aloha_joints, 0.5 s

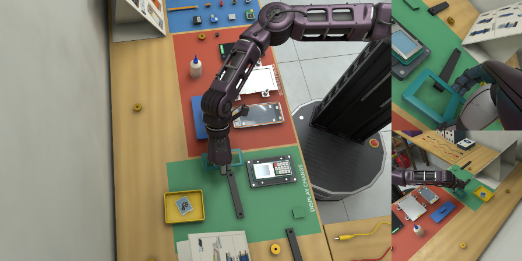R joints 52 79 -60 72 113 -53 -49, 475 -468 45, 0 0 -100, 87 50 0, 47, tips 13 6 105, 20 65 106, 6 66 105, -8 34 48, -18 34 43. Torso joints 597. Base. Camera 736 -440 901, -34 -15 -93, -38 93 -1
[0.912, 1.373, -1.050, 1.260, 1.968, -0.931, -0.857, 0.59, 0.013, 0.006, 0.105, 0.020, 0.065, 0.106, 0.006, 0.066, 0.105, -0.008, 0.034, 0.048, -0.018, 0.034, 0.043, 0.597, 0.000, 0.000, 0.000]

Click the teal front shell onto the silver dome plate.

[0.877, 1.478, -1.082, 1.776, 1.668, -0.762, -0.331, 0.41, 0.014, 0.021, 0.104, 0.019, 0.056, 0.104, 0.005, 0.059, 0.104, -0.009, 0.036, 0.047, -0.018, 0.034, 0.043, 0.597, 0.000, 0.000, 0.000]
